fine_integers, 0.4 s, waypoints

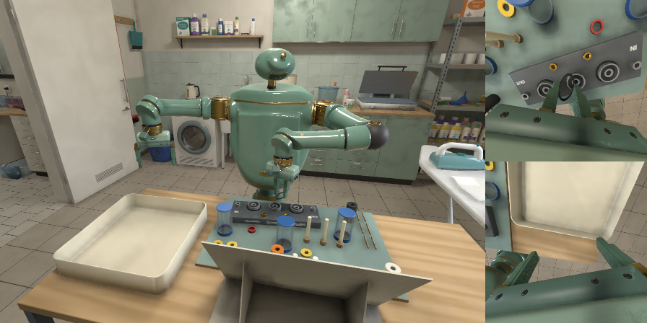R 424 -385 1092, 1 0 -100, 41 -91 1, 110. L 373 85 990, 1 1 -100, -42 -91 -1, 26. Base. Camera 1211 115 1479, -90 -19 -40, -21 98 0
42402,-38515,109187,30641,6607,161,11000,37341,8506,98958,-30577,6739,-114,2588,0,0,0

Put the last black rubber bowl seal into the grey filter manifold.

42426,-38494,109173,30644,6607,162,11000,35110,6385,94600,-30647,6766,-35,2169,15,6,-2
